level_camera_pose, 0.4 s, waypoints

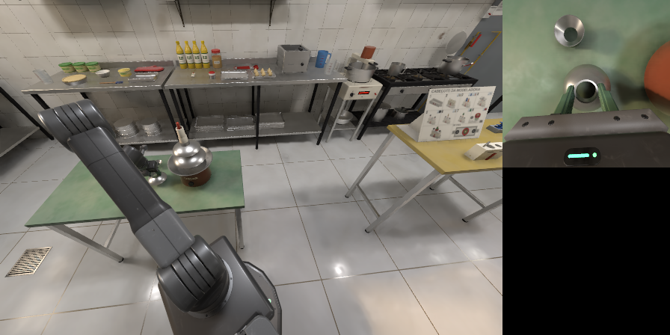R -542 707 623, -4 94 34, 99 0 13, 41. Base. Camera 1484, 0 72 69, 100 0 0
R365677406496594534599500513041 B500500500

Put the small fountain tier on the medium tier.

R371637410496594534599500513028
